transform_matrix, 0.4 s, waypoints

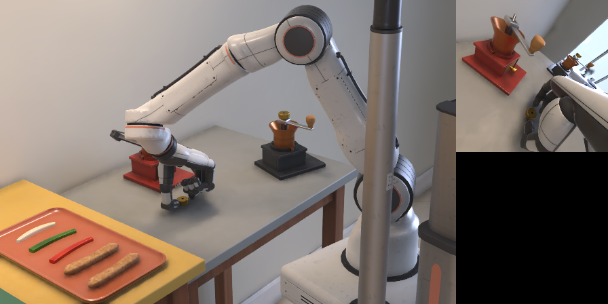R 529 198 2, -1 0 -100, 27 -96 0, 24, tips 23 35 155, 23 99 157, 9 62 105, -14 57 94, -31 55 84. Camera -890 1081 866, 74 -53 -40, -59 -80 -3
matrix: 0.964 0.265 -0.009 0.529 0.265 -0.964 -0.002 0.198 -0.009 0.000 -1.000 0.002; gripper: 0.024; thumb: 0.023 0.035 0.155; index: 0.023 0.099 0.157; middle: 0.009 0.062 0.105; ring: -0.014 0.057 0.094; little: -0.031 0.055 0.084

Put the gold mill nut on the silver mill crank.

matrix: 0.964 0.266 -0.006 0.530 0.266 -0.964 -0.001 0.197 -0.006 -0.001 -1.000 -0.001; gripper: 0.022; thumb: 0.024 0.040 0.155; index: 0.024 0.096 0.156; little: -0.030 0.055 0.084
